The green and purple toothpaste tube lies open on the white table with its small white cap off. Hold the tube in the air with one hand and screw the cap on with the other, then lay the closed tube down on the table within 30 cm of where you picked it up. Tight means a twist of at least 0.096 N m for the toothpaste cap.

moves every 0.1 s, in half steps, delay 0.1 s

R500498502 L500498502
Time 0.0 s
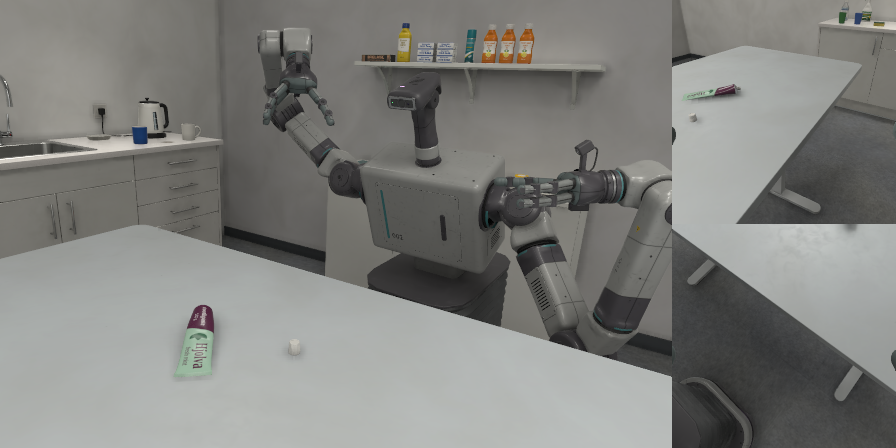C516 R481522533507573432401497487126t500425646i512574647m488574647e463526653 L583544457400507507507503600126t500575645i512426647m488426647e635632468

R499504504498500498500t500506500i500494500m500494500
R497514506496500497500t500512500i500489500m500489500
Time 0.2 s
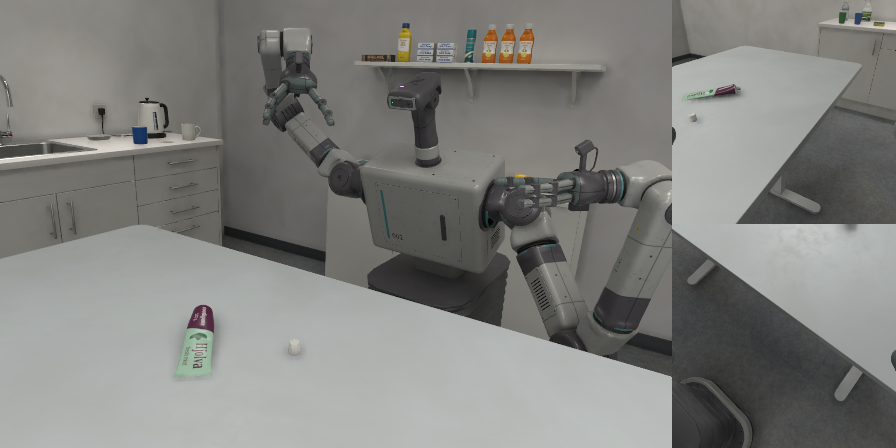C516 R481522533507573432401497487126t500426646i512572647m488572647e462527653 L583544457400507507507503600126t500575645i512426647m488426647e635632468

R491534511491500493500i500489500m500489500
R484556514485500490500t500510499i500490499m500490499
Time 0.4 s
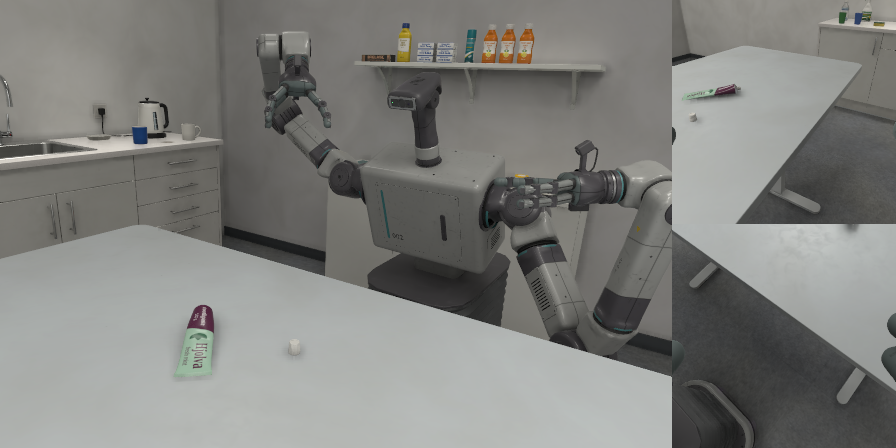C516 R480526533508571430401499487111t500435646i512564647m488564647e460532655 L583544457400507507507503600126t500575645i512426647m488426647e635632468

R480568515482500488500t500507500i500489500m500489500
R479568513482500488500t500506500i500489500m500489500
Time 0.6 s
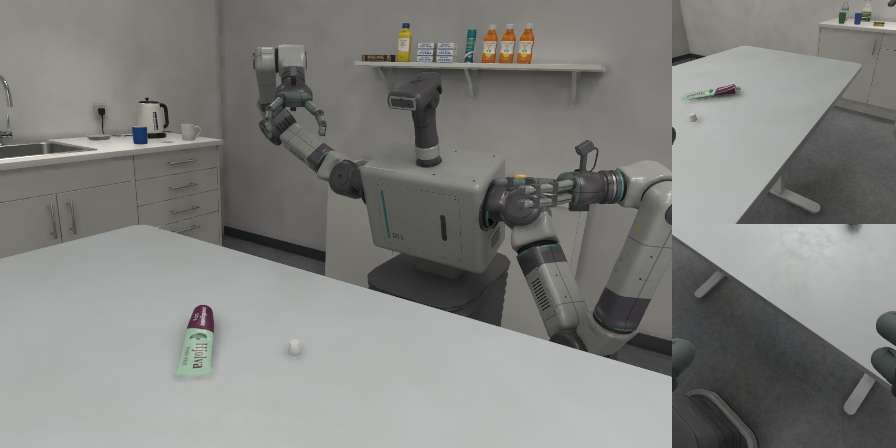C516 R478533535511565425401502487101t500440646i512558647m488558647e453546656 L583544457401507507507503600126t500575645i512426647m488426647e635632468

R483562510485500490500t500505500i500488500m500488500 L502496502
R484562504487498490500t500506500i500489500m500489500e449660450
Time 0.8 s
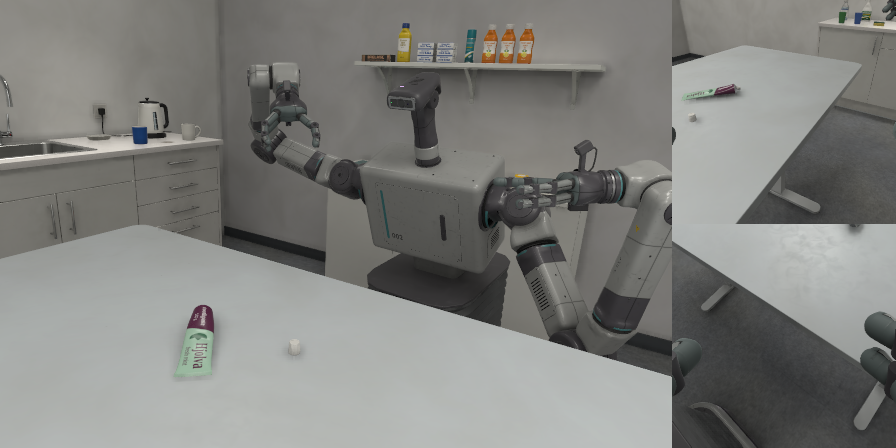C516 R476540535514560421401506487091t500443646i512551647m488551647e447561653 L583544457401507507507503600126t500575645i512426647m488426647e635632468

R484570498489498489500t500507500i500489500m500489500e456676427 Le498502500
R479576493489498489500t500508500i500490500m500490500e482674426
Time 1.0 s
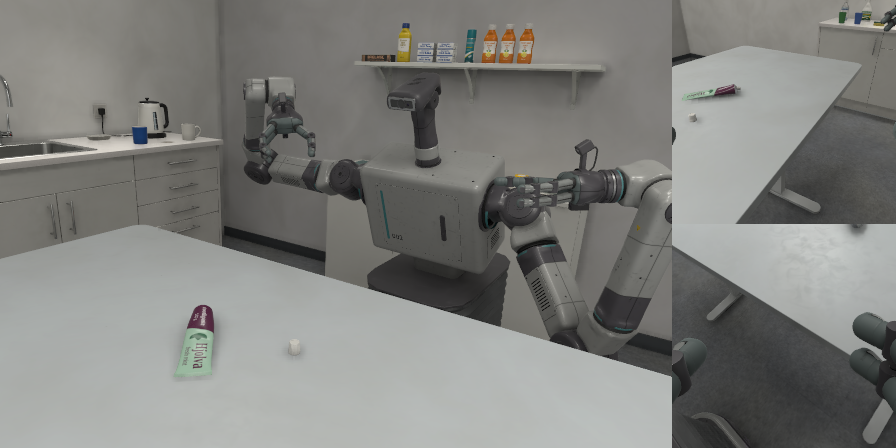C516 R474547535517556419401509485081t500447646i512545647m488545647e442580645 L583544457401507507507503600126t500575645i512426647m488426647e636632467

R473578481491500489500t500509500i500495500m500495500e511648446
R472584467495500491500t500509500i500496500m500496500
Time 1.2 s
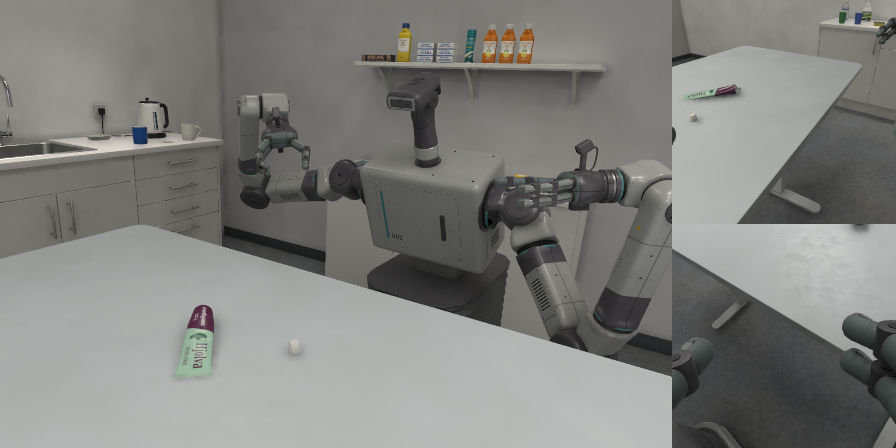C516 R471555533520552417402513485071t500452646i512540647m488540647e443597639 L583544457401507507507503600126t500575645i512426647m488426647e635632467

R471574447499498496500t500509500
R471564431506498501500t500503499i500494499m500494499
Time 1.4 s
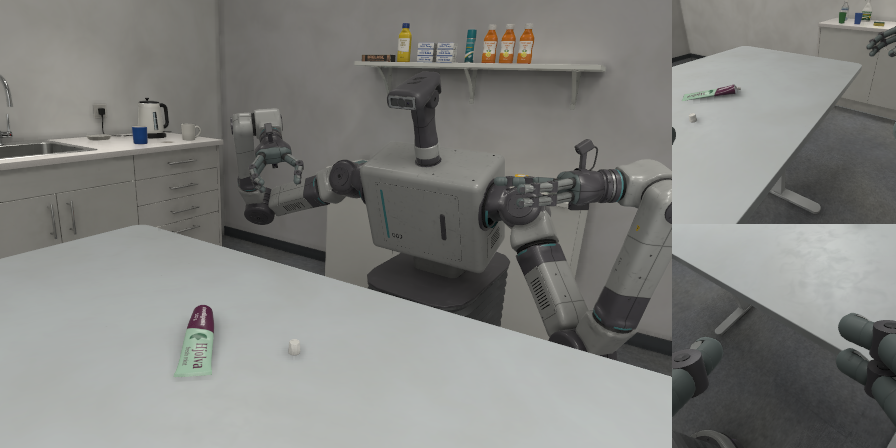C516 R468564528521550416402515484065t500457646i512539647m488539647e446605637 L583544457401507507507503600126t500575645i512426647m488426647e635631468

R474544423513498504500i500499500m500499500
R481526430513498504500t500502500i500499500m500499500e463440466
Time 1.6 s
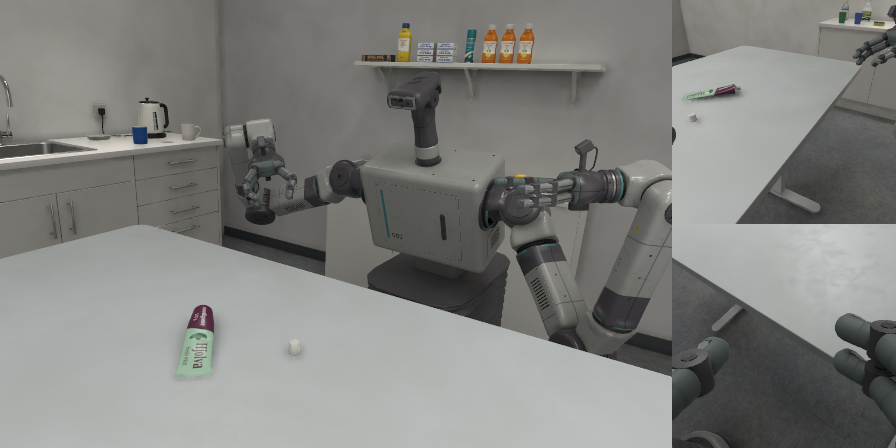C516 R465570519522554419402514483061t500458645i512536646m488536646e443599637 L583544457401507507507503600126t500575645i512426647m488426647e635631468

R481516432513500504500i500502500m500502500e463470430
R485510427515500506500e465492400
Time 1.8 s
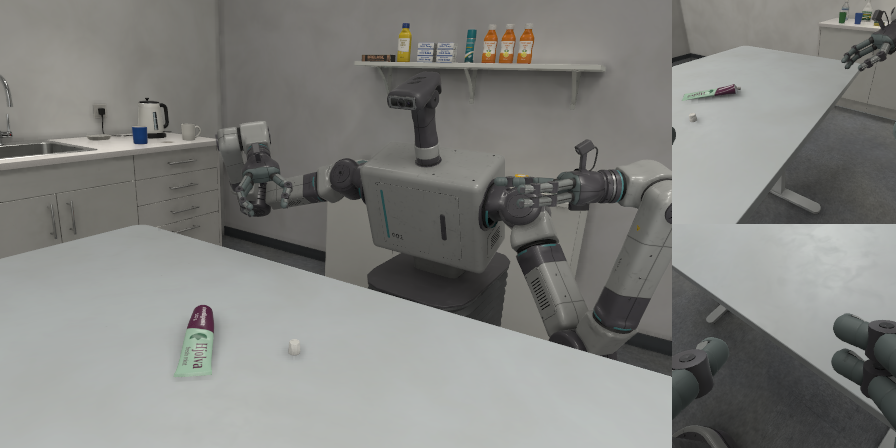C516 R463572512521559422402514484060t500460645i512537647m488537647e439595631 L583544457400507507507503600126t500575645i512426647m488426647e635632468

R486506421517500508500
R489502413517500510500
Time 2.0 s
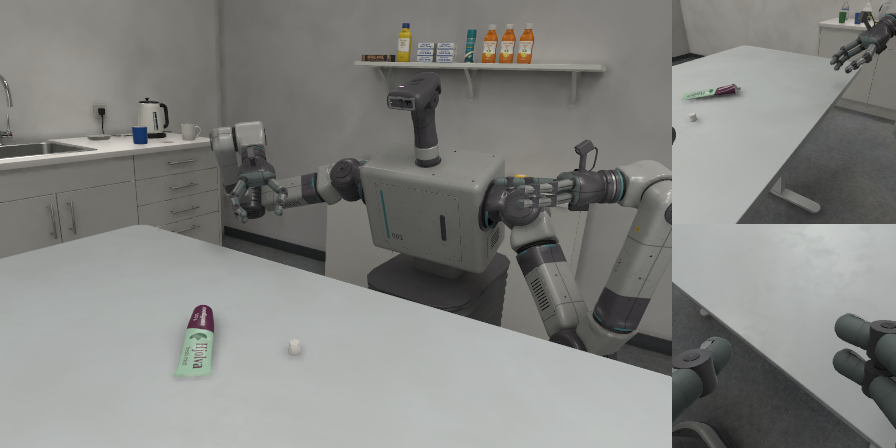C516 R462573504520564426402512484060t500461646i512538646m488538646e436594619 L583544457401507507507503600126t500575645i512426647m488426647e635631468

R488504405519500510500
R487502399522500511500
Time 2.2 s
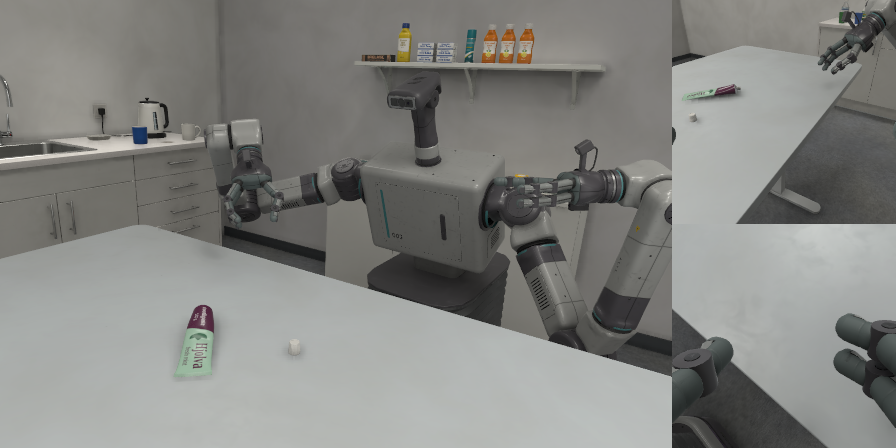C516 R460574494518570430402510485060t500461646i512538646m488538646e434593605 L583544457400507507507503600126t500575645i512426647m488426647e635631468

R486500395522500511500
R488500395522500511500
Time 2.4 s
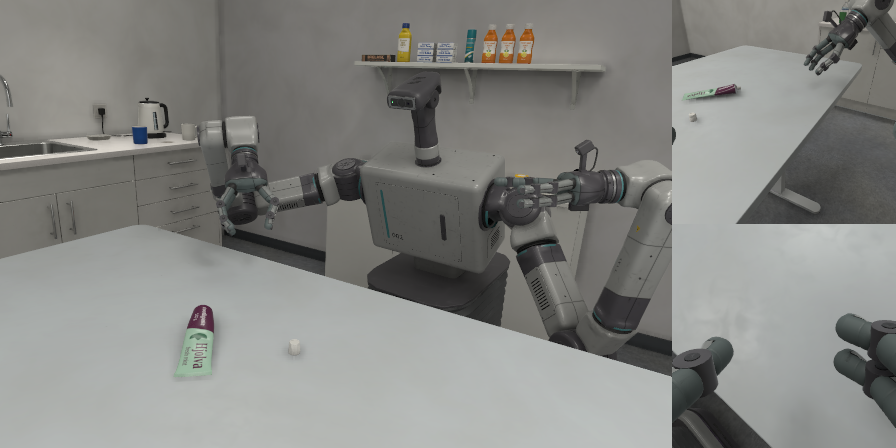C516 R459575483515576437401507485060t500461646i512538646m488538646e435589591 L583544457400507507507503600126t500575645i512426647m488426647e635631468

R487500397519500510500
R487502397519500510500
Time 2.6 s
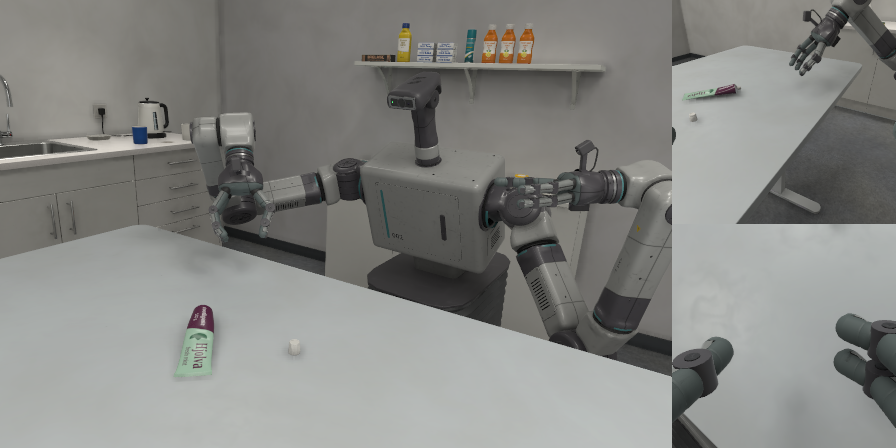C516 R457575472513581443401505485060t500461646i512538646m488538646e437585579 L583544457400507507507503600126t500575645i512426647m488426647e635631468

R487504397517500508500
R487506397515500508500
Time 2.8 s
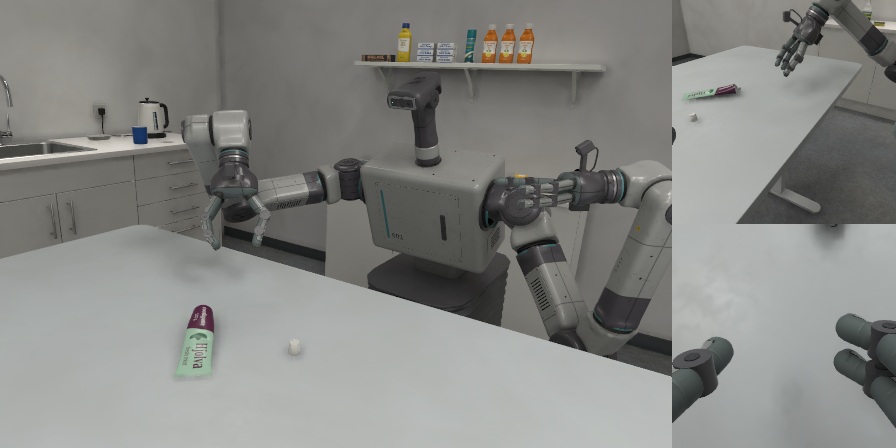C516 R456576461510585449401503485060t500461646i512538646m488538646e440579568 L583544457400507507507503600126t500575645i512426647m488426647e635631468

R485510397513500506500
R483514399511500505500
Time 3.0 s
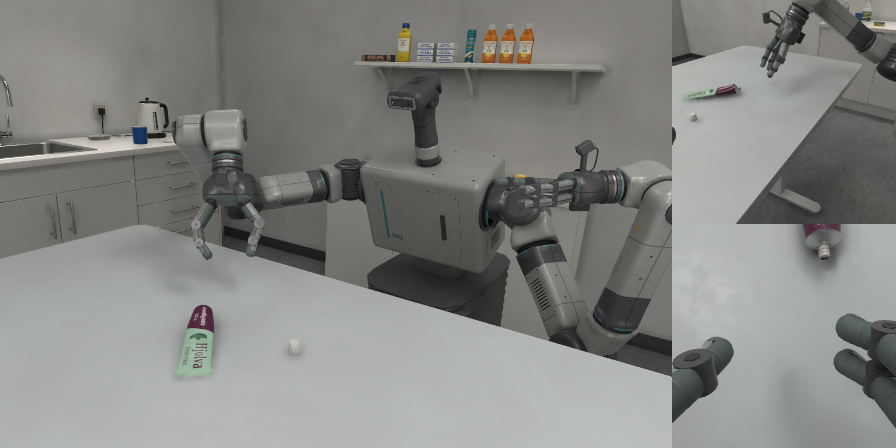C516 R455577450508588454401501485060t500461646i512538646m488538646e446574557 L583544457400507507507503600126t500575645i512426647m488426647e635631468

R481516402509500505500
R484518409506502503500
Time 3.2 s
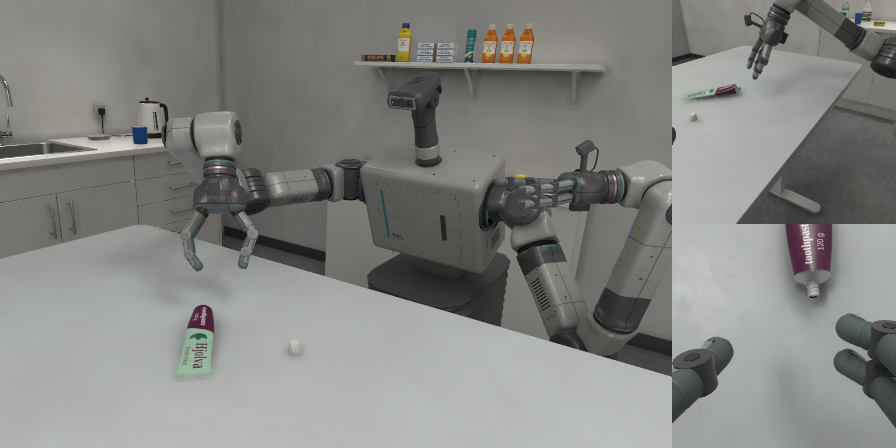C516 R453579439507590458401500485060t500461646i512538646m488538646e453568548 L583544457400507507507503600126t500575645i512426647m488426647e635631468

R486516425504502501500
R489514447
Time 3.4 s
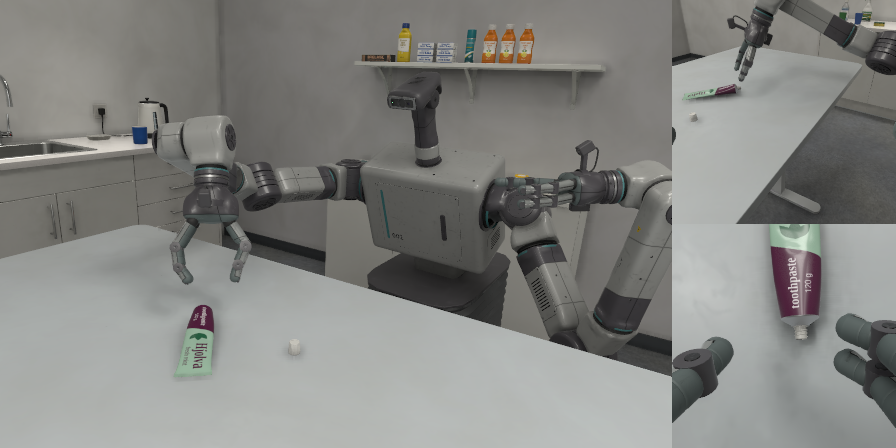C516 R452581431506592460401500485060t500461646i512538646m488538646e460563541 L583544457400507507507503600126t500575645i512426647m488426647e635631468

R492510469500500500500
R494506487
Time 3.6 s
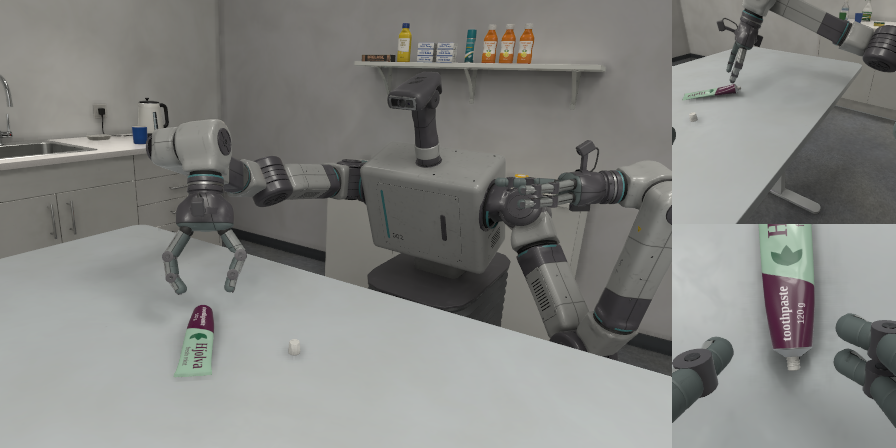C516 R451583426506592461401500485060t500461646i512538646m488538646e465560537 L583544457400507507507503600126t500575645i512426647m488426647e635631468

hold
hold
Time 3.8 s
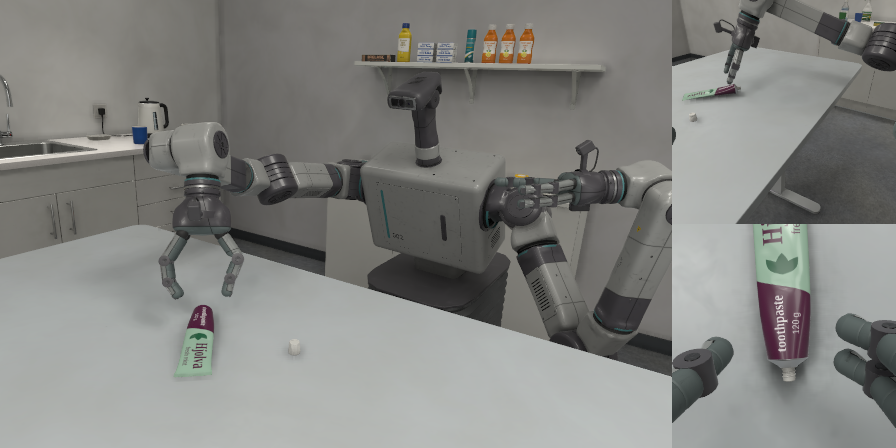C516 R451583425506592461401500485060t500461646i512538646m488538646e467559536 L583544457400507507507503600126t500575645i512426647m488426647e635631468

hold
hold
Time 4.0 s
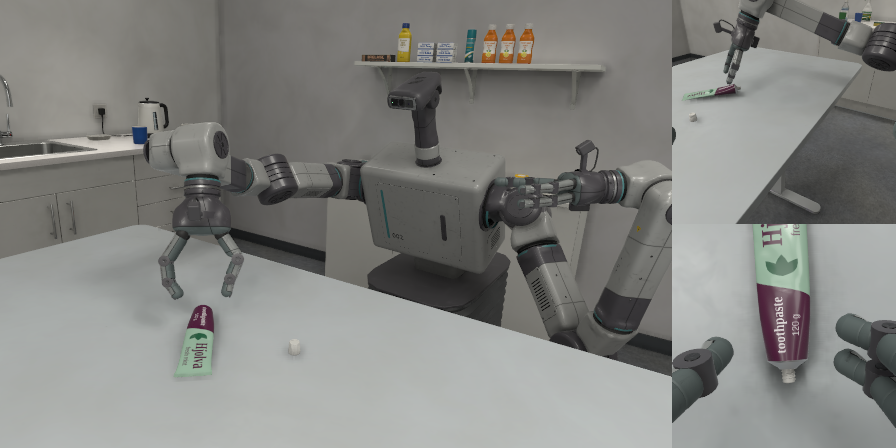C516 R451583425506592461401500485060t500461646i512538646m488538646e467559536 L583544457400507507507503600126t500575645i512426647m488426647e635631468

hold
R501496508
R501496510
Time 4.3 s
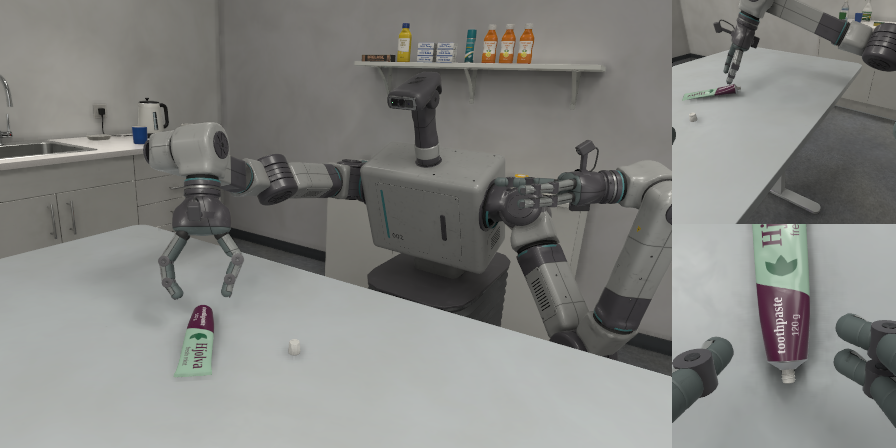C516 R451583425506592461401500485060t500461646i512538646m488538646e466559537 L583544457400507507507503600126t500575645i512426647m488426647e635631468

hold
hold
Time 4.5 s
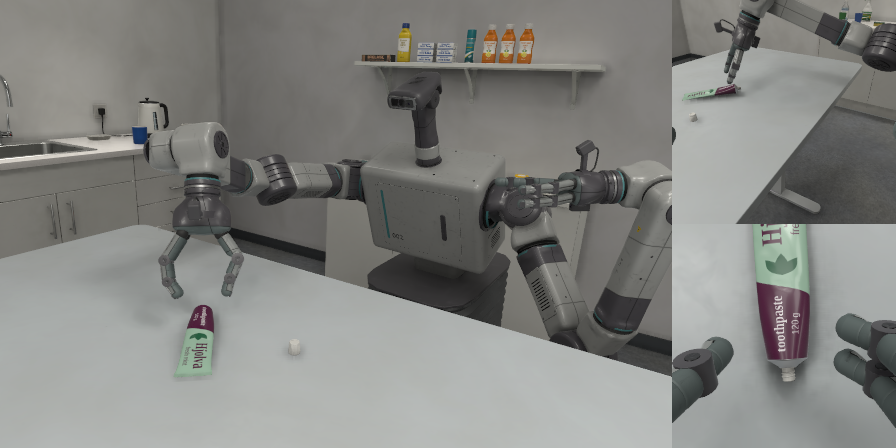C516 R450583426506592461401500485060t500461646i512538646m488538646e466560537 L583544457400507507507503600126t500575645i512426647m488426647e635631468

hold
R502504498t500503500i500497500m500497500 L492500499504500498500t500497500i500504500m500504500
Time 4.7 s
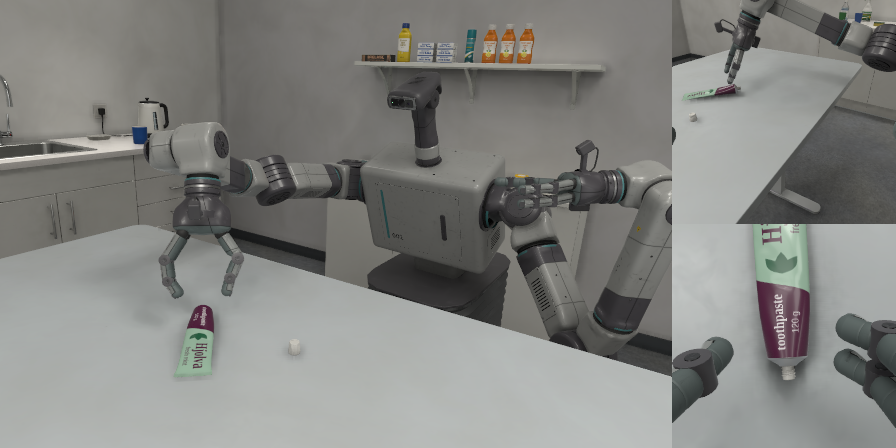C516 R451583426506592461401500485060t500461646i512538646m488538646e466560537 L583544457400507507507503600126t500575645i512426647m488426647e635631468

R501512494502498500500i500498500m500498500 L479502495507498495500t500491500i500509500m500509500
R503524494t500506499i500495500m500495500 L461506483517498488500t500488500i500512500m500512500
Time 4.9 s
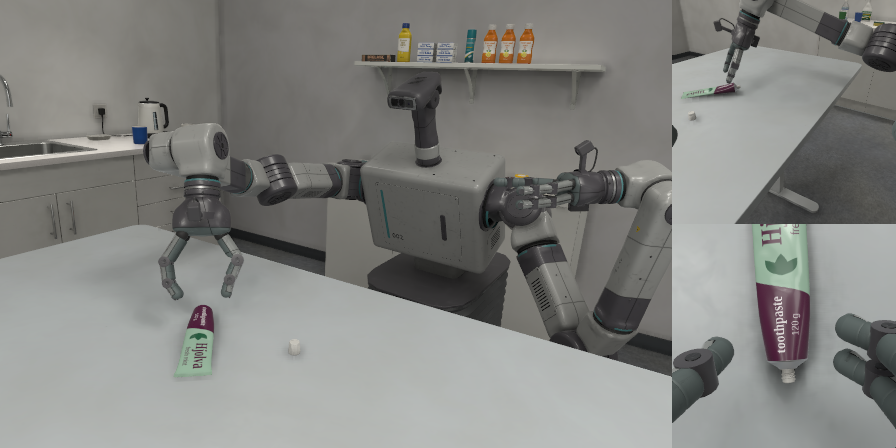C516 R451584425506592461401500485057t500463646i512537646m488537646e468559535 L581545456401509507507501600124t500572646i512430647m488430647e636631468

R502532498502500502500t500504500 L444510475524496483500t500489500i500511500m500511500
R500540502502500502500t500508500i500491500m500491500 L427516467531494478500t500492500i500511500m500511500
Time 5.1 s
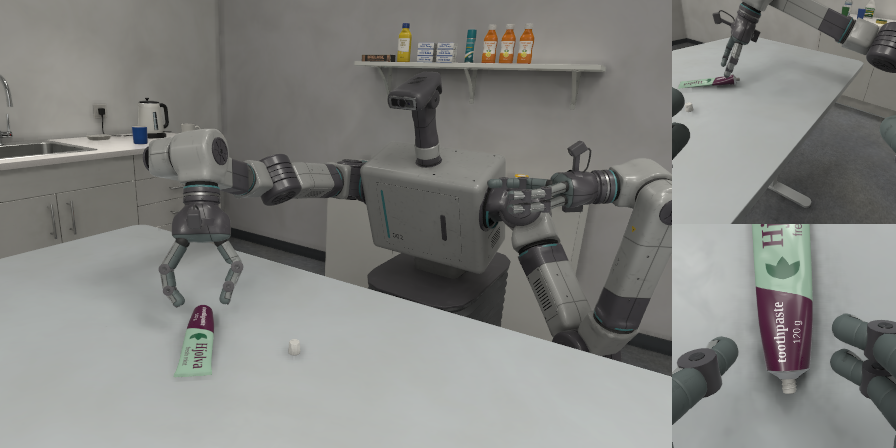C516 R451588424506592462401500484052t500466645i512534646m488534646e469560535 L576546453401514507506491599109t500564646i512438647m488438647e638629466

R501534504t500511500i500488500m500488500 L421518464535492475500t500494500i500511500m500511500
R501524506t500511500i500488500m500488500 L418518462537490475500t500494500i500511500m500511500e510460466
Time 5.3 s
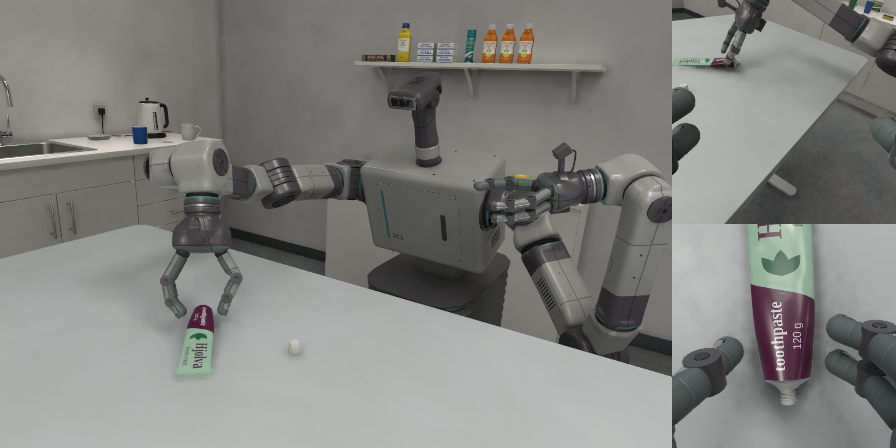C516 R451592424506593463401500484041t500471645i512529647m488529647e468562535 L567549449403522507502478598098t500560646i512444647m488444647e640625464

R501512506t500503500i500498500m500498500 L418520462537486473500t500494500i500511500m500511500e503456463
Rt500500501i500499500m500499500 L418520462537484473500t500493500i500511500m500511500e497452462
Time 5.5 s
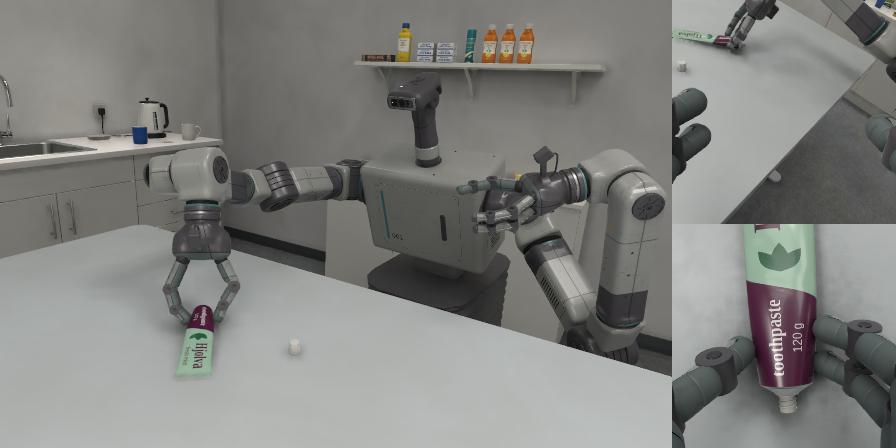C516 R451594424506593463401500484032t500475646i512524647m488524647e467564535 L559551445405531506495465594088t500556646i512451647m488451647e641621460

Rt500503499i500498499m500498499 L420518462537482473500t500492500i500511500m500511500e489448463
Rt500507498i500495499m500495499 L420520462537480473500t500492500i500512500m500512500e477448463
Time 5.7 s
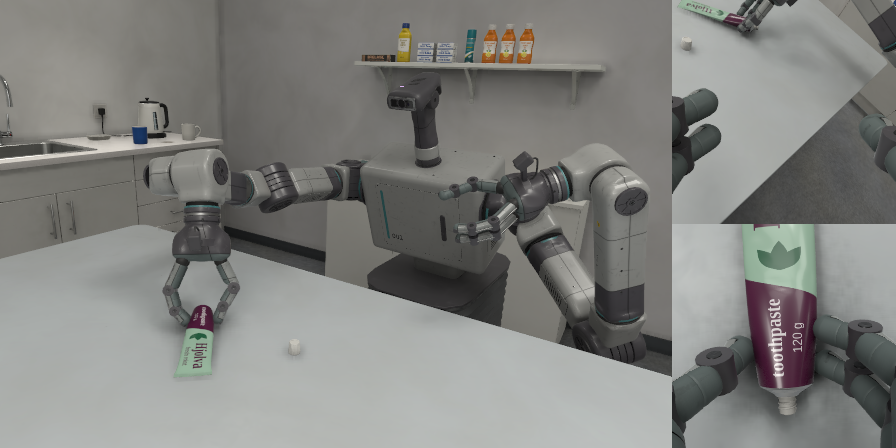C516 R451594424506593463401500484033t500474646i512525646m488524646e467564535 L551554440408539506486454588078t500552646i512457647m488457647e640615456

Rt500508498i500494499m500494499 L421520464537478473500t500491500i500512500m500512500e465448462
Rt500507498i500494499 L421522464537476471500t500491500i500512500m500512500e455450463
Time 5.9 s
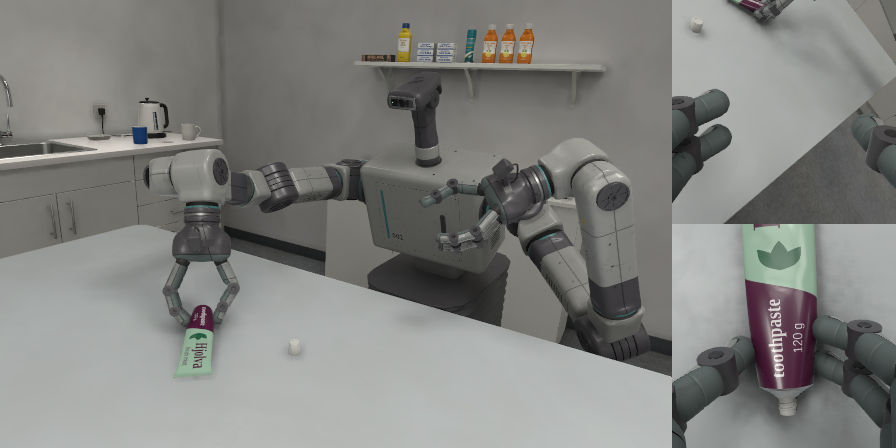C516 R451594424506593463401500484031t500476645i512524646m488524646e467564535 L542557436412548505474444579066t500547646i512464647m488464647e637609452

L425520465535474471500t500491500i500511500m500511500e445452467
R504498512i500494499 L427520467535472471500t500491500i500506500m500505500
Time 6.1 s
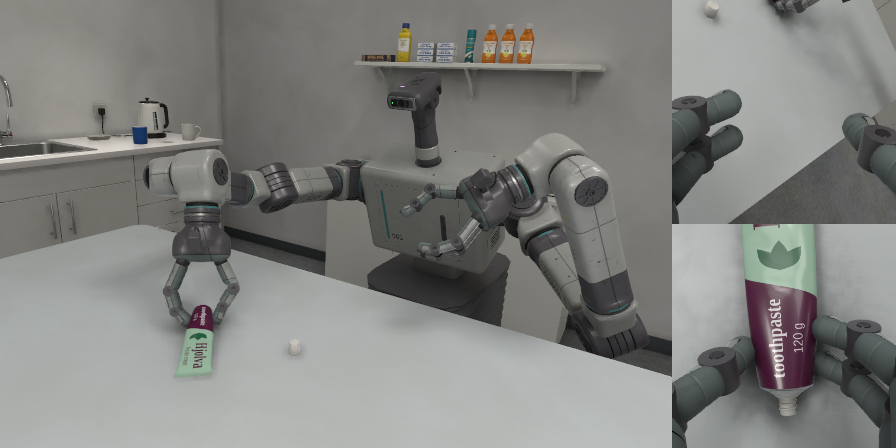C516 R451594424506593463401500484031t500476645i512524646m488523647e467564535 L534560432418556504461438568054t500541646i512470647m488470647e632604448

R507498519500504500500 L429520469535470473500t500488500i500504500m500504500
R510498531500510500500 L429520469533468472500t500488500i500502500m500502500
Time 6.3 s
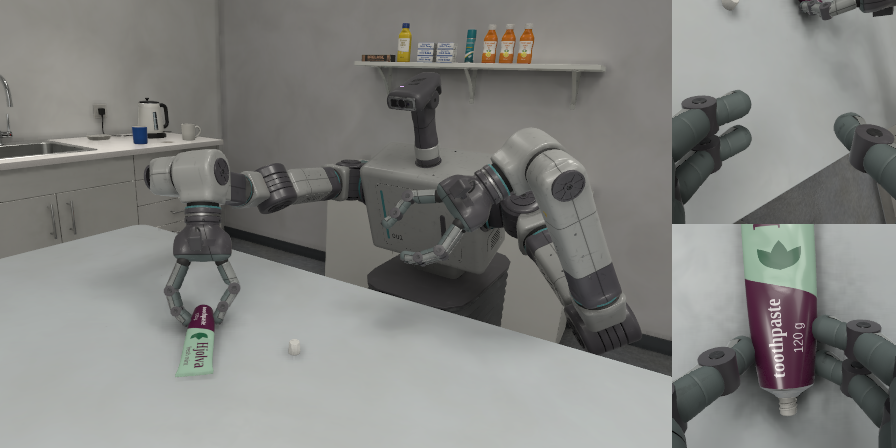C516 R451594425505593463401500485031t500476645i512524646m488523647e465565537 L527563428423564503448435555046t500536646i512473647m488473647e625599445

R516496542500514500500 L432520470531466472500t500498499i500504499m500504499
R518498548502514500500 L434522472531462472500t500496499i500506499m500506499
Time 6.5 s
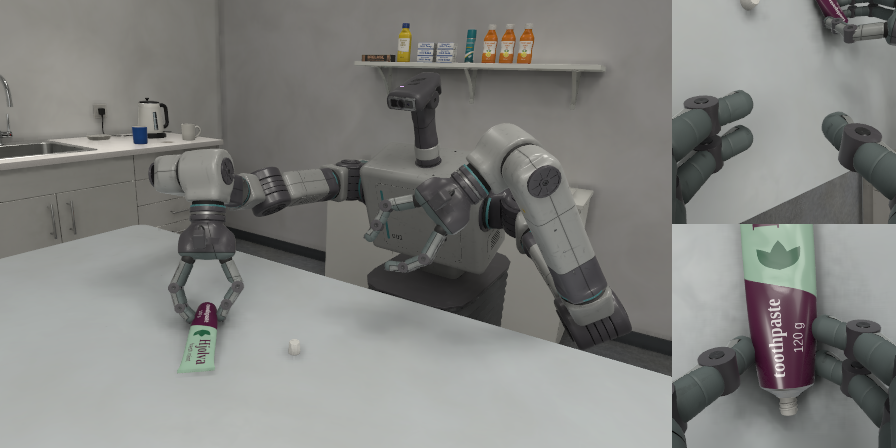C516 R452594429503593462400499490031t500476645i512524647m488523647e460569540 L520565424430571503435435541038t500530646i512475647m488474647e618594444

R518498548502514498500e471532528 L436522474529460472500i500501500m500501500
R518498544500514498500e477530523 L440522475526460470500t500493499i500502500m500502500
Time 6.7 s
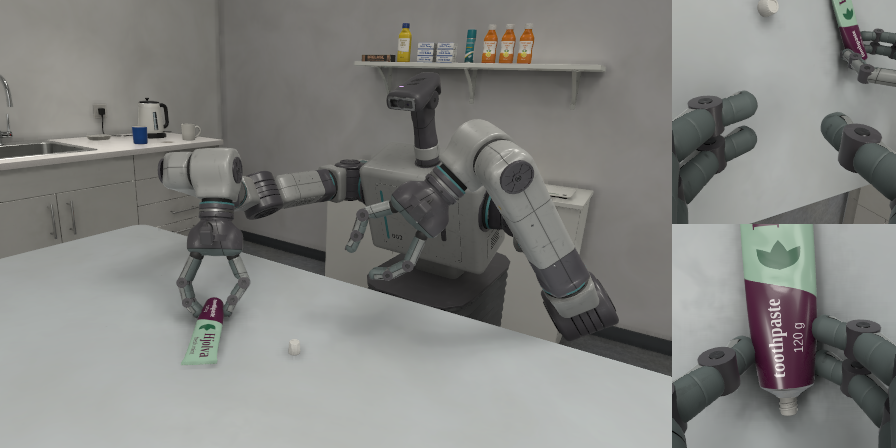C516 R454594433501593463400500495031t500476645i512524647m488523647e456572544 L514568421437578501424439524035t500529645i512478646m488477646e611590443

R515500540500514500500t500505499i500495499m500496499 L442522475526458470500t500499500i500497500m500498500e433442499
R510500529500510500500t500502500i500498500m500499500 L447520479523458473500t500498500m500498500e440442504
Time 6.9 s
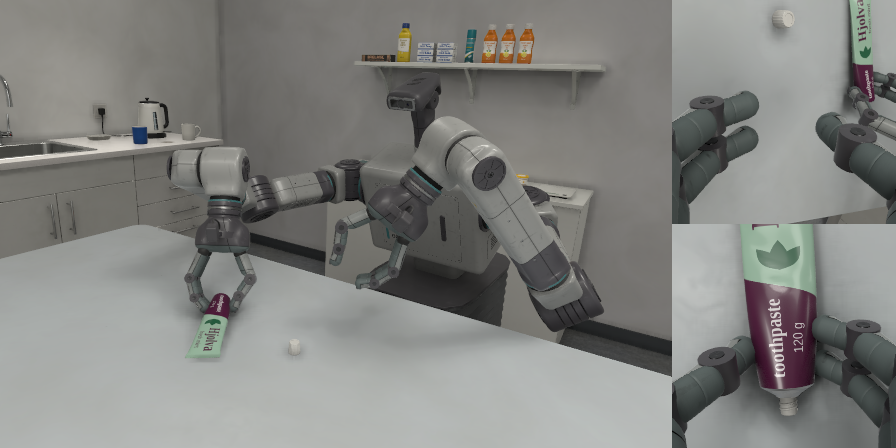C516 R456594437499593462400500500031t500476645i512524647m488523647e453575547 L508571418446584501416447506032t500526645i512477646m488477646e604584443

R509500519t500499500i500501500m500501500 L451522476520454471500
Rt500499500i500502500m500502500 L453522480518454471500
